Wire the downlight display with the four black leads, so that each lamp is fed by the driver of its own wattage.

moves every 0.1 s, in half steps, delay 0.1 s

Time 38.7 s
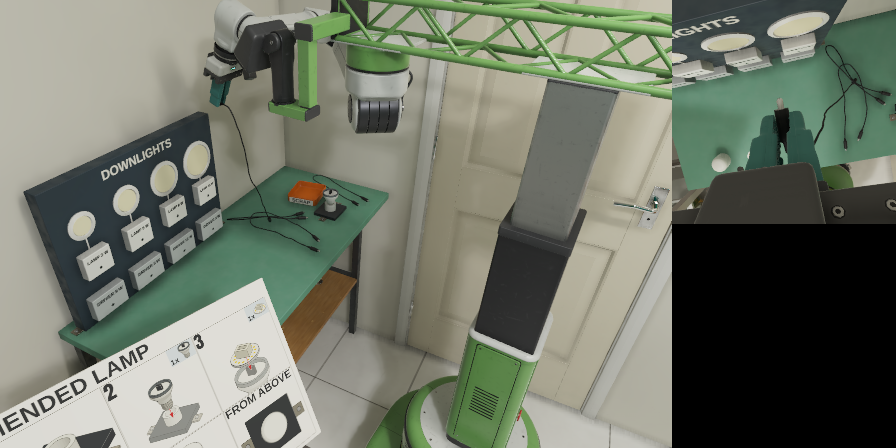C533 R419609559468593517549500587011e504569607

R443536404e394500458
R446542402e397502453
R449544404
R449546405
R451550406500498500500
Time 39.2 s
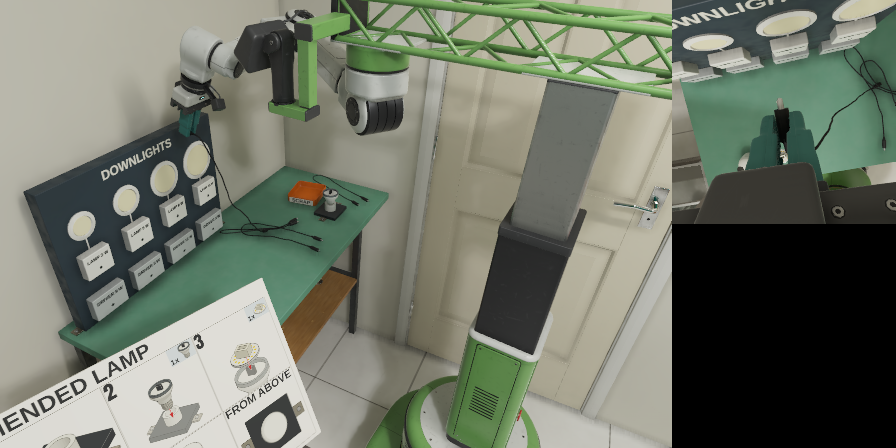C533 R404620533468593517548500588011e475569595

R453556407
R456560410e422528433
R461566413e430534433
R468572418e436542433
R479584425e444568442
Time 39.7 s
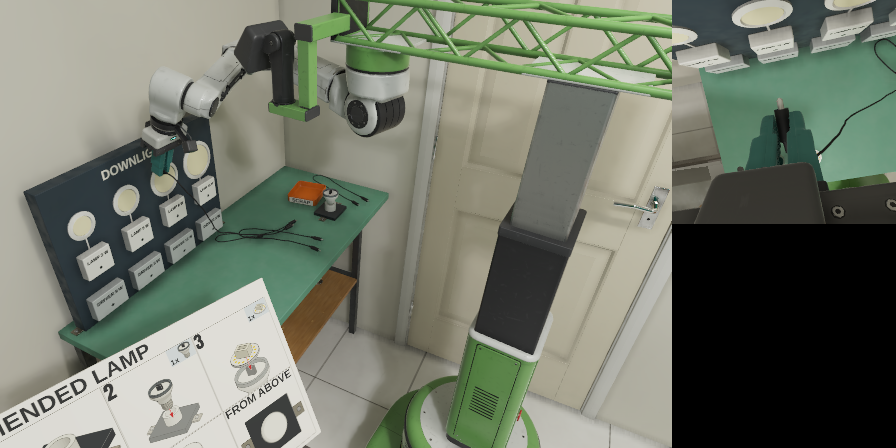C533 R392636509469593517548500588011e452576577

R487592431498498499500
R496602444
R501608454e476568462
R501612469e482564468
R496614478e491570474
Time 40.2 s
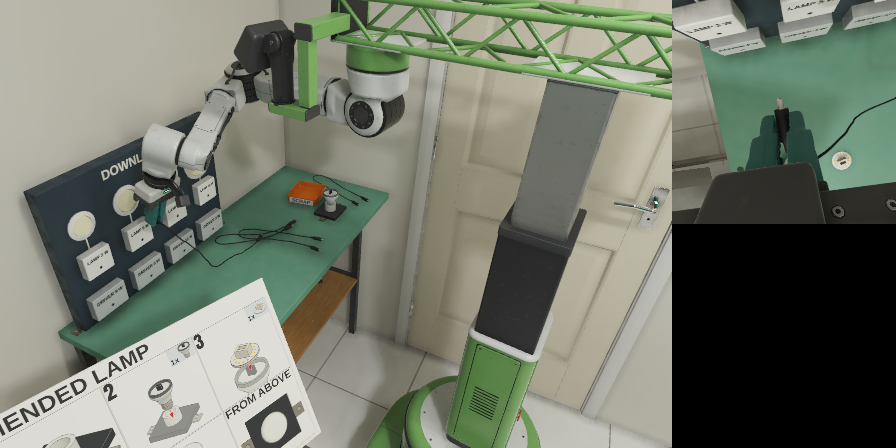C533 R390662494469594517547500588011e441594564

R487614488e495572475
R479614494e499568477
R472614504e502566480
R466610509499498502500e504564478
R459608513e505564475
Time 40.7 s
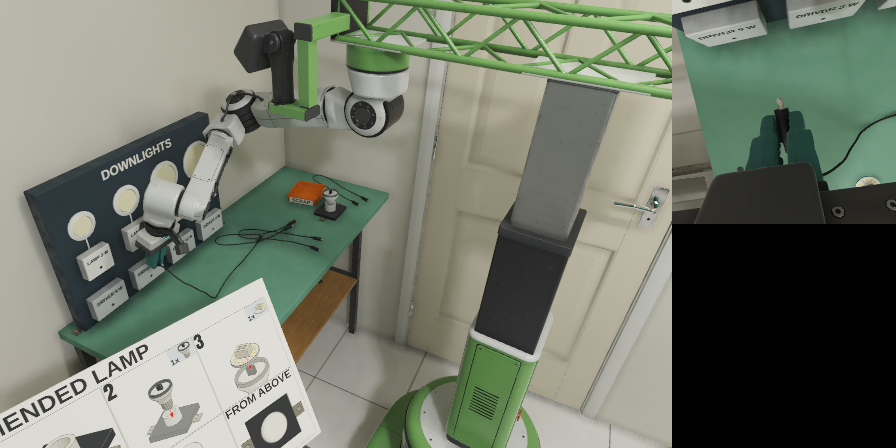C533 R385693492469594517547500588011e439612557

R451604510e502556465
R441594510e499550454
R435580508e497544447
R444556506e497532453
R460534503
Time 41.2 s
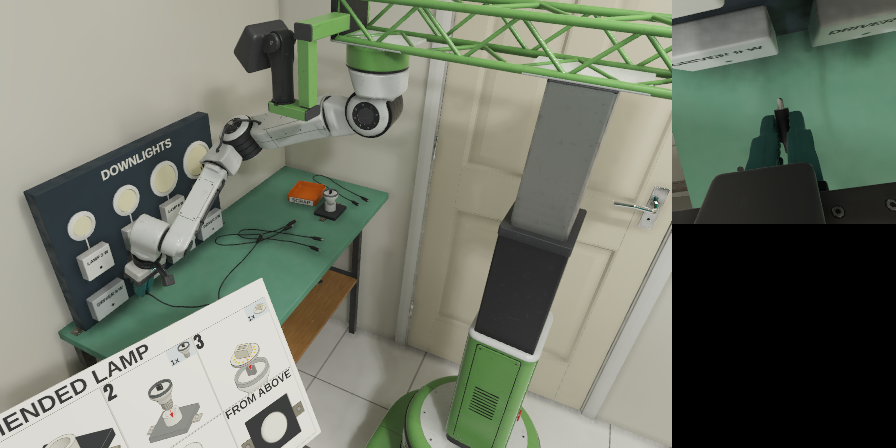C533 R371718494469593517547500588011e439626546

R479514502
hold
R498498501
hold
hold
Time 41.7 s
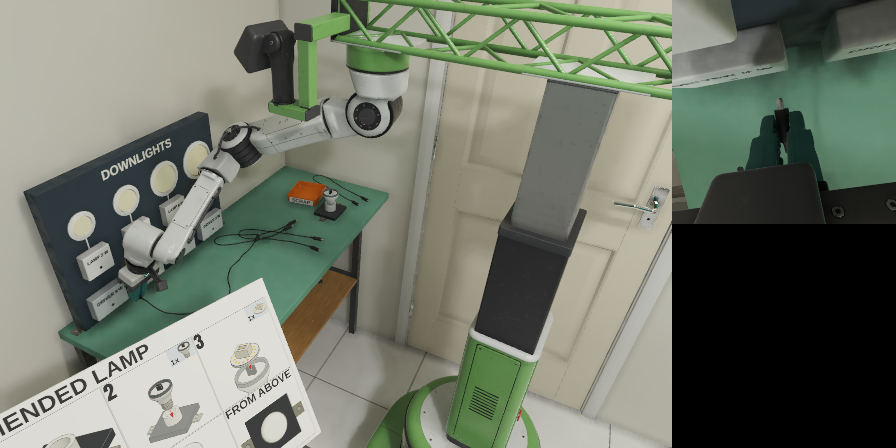C533 R366721495468593516546500589011e439629541

hold
R496504493
R488510486
R478516475
R474520469
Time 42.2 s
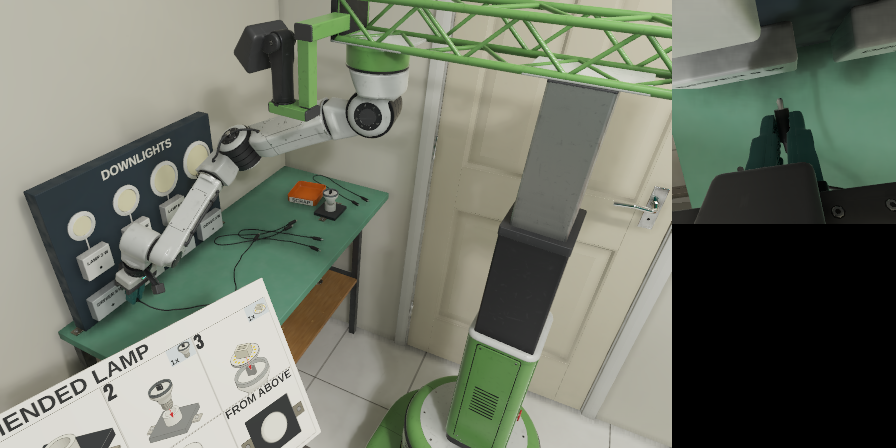C533 R364722493468593516546500589011e438630538

R471520471
R472514481
R477506493
R480502503
R485500508
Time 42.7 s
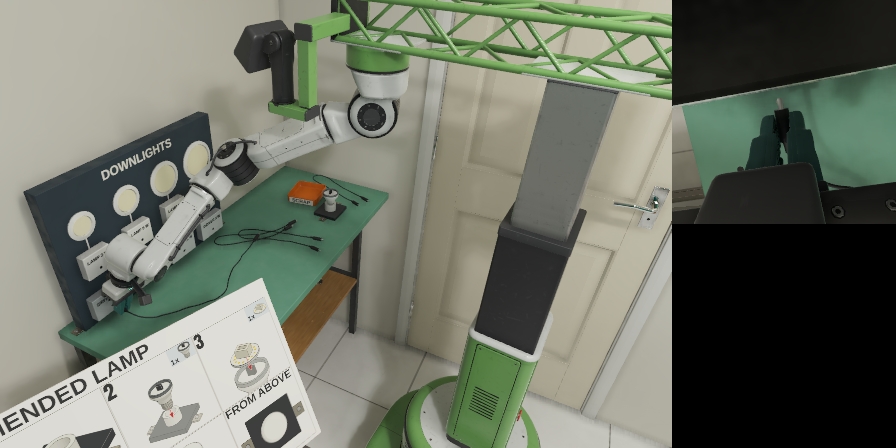C533 R358726488468593516547500588011e438633525

R490498505
R495498503
hold
hold
R495498503
R491498503e496494493
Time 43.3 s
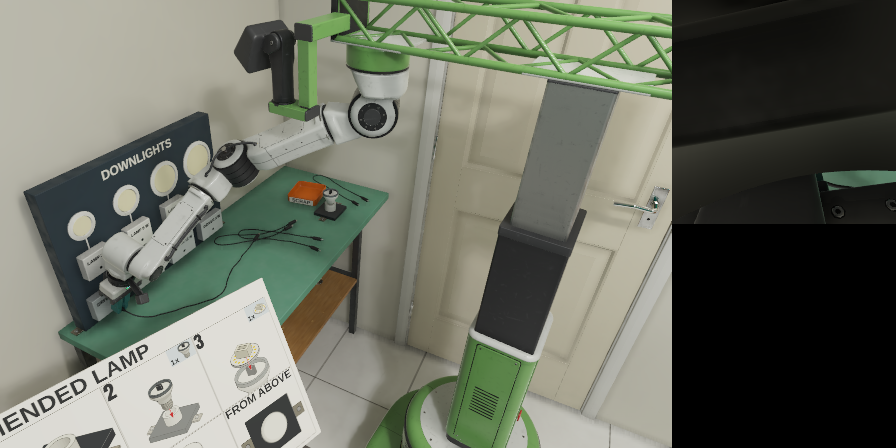C533 R356726489469594516547500589011e438634523

R488498507501498502500
R483498508
R483496509
R481496509501500504500
hold
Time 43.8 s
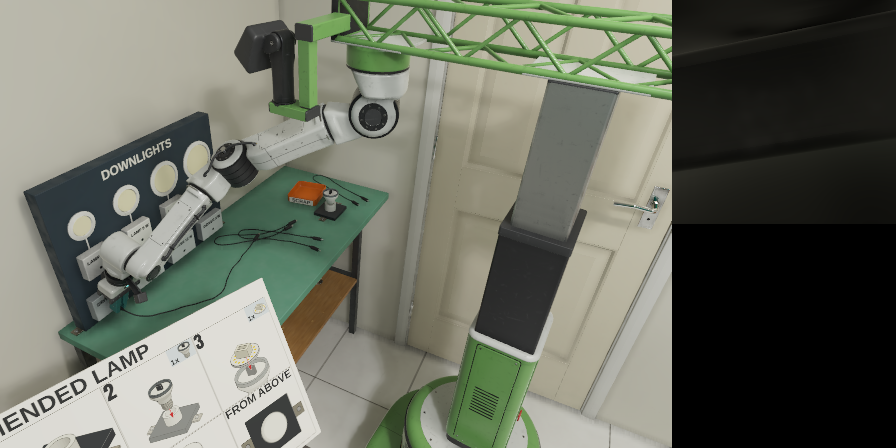C533 R354726490469594516546500589011e438633521

hold
R496498501
R502500499499500502500
hold
R502500499
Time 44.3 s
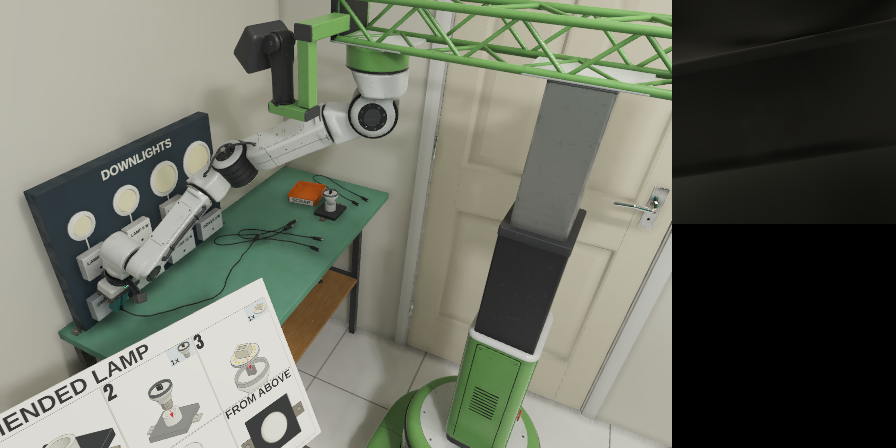C533 R354726490468593516546500589011e438633522

hold
hold
R500500500
R498500499500500500511
R498500501
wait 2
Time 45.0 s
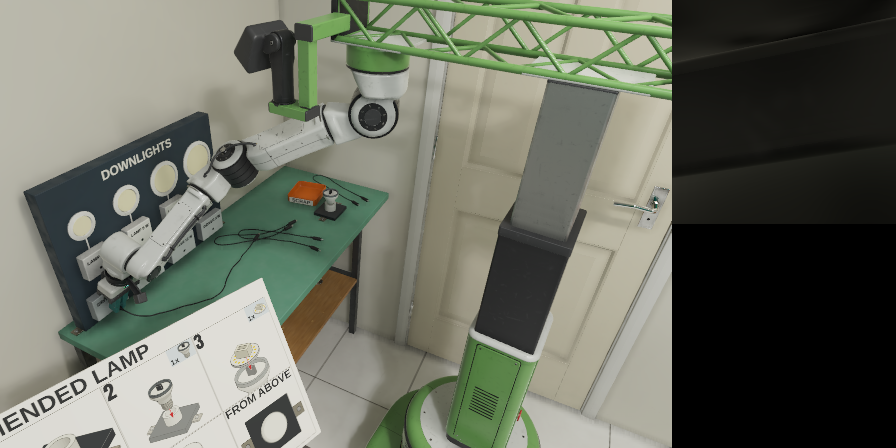C533 R354726490468593517546500589011e438633522

hold
hold
R501498498500500500506
R505490497
R510480495
